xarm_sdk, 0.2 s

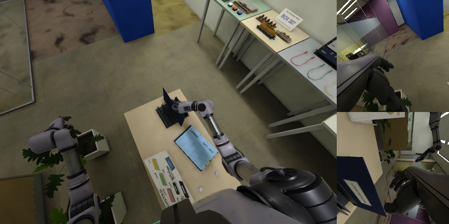R 509 -214 1061, 76 10 -64, -13 99 0, 40, tips 15 19 124, 23 74 125, 5 75 125, -11 40 66, -27 38 60. L 575 432 1166, 14 -6 -99, -92 -39 -11, 96, tips 15 12 123, 26 -105 124, 5 -106 125, -16 -106 122, -40 -102 103. Base. Camera 212 -21 1820, 34 -14 -93, -37 -93 0
right.set_servo_cartesian([509.1, -214.2, 1061.3, -180.0, 50.2, -172.3])
right.set_gripper_position(356)
right.move_thumb(15.1, 19.0, 124.3)
right.move_index(22.9, 74.0, 125.4)
right.move_middle(5.0, 74.5, 125.1)
right.move_ring(-11.3, 40.1, 66.1)
right.move_little(-27.0, 37.5, 59.6)
left.set_servo_cartesian([575.5, 431.9, 1165.8, -173.9, -6.2, -67.7])
left.set_gripper_position(850)
left.move_thumb(15.0, 12.0, 123.1)
left.move_index(25.9, -105.5, 124.4)
left.move_middle(5.0, -106.2, 125.3)
left.move_ring(-16.1, -106.3, 121.7)
left.move_little(-39.7, -102.0, 103.2)
base.move(0.0, 0.0, 0.0)

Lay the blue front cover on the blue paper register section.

right.set_servo_cartesian([511.3, -213.1, 1059.8, -180.2, 47.9, -172.4])
right.move_thumb(15.2, 19.0, 124.3)
right.move_index(23.2, 74.0, 125.4)
right.move_middle(5.0, 74.8, 125.0)
right.move_ring(-11.3, 40.0, 66.6)
right.move_little(-27.0, 37.5, 59.5)
left.set_servo_cartesian([575.3, 432.0, 1165.7, -173.9, -6.2, -67.7])
left.move_thumb(15.0, 11.9, 123.1)
left.move_index(25.9, -105.4, 124.4)
base.move(-0.2, -0.1, 0.0)
